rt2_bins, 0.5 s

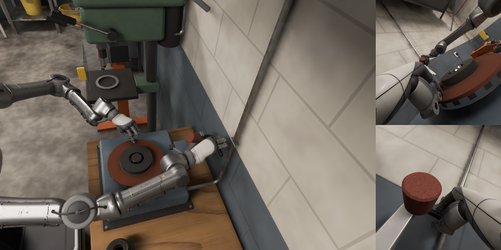R 1008 -168 198, 83 21 -52, 53 0 85, 15, tips 16 35 134, 24 66 136, 7 66 136, -11 67 131. L 680 49 53, 40 -50 -77, -49 59 -64, 0, tips 22 -47 87, 19 -47 133, 6 -47 80, -11 -43 71. Camera 612 -715 998, 27 63 -73, 95 -29 10

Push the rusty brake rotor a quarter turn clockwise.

0 128 128 128 128 128 128 219 128 128 128 128 128 128 128 128 128 128 128 128 146 123 128 128 128 128 255 128 128 128 128 128 128 128 128 128 128 128 128
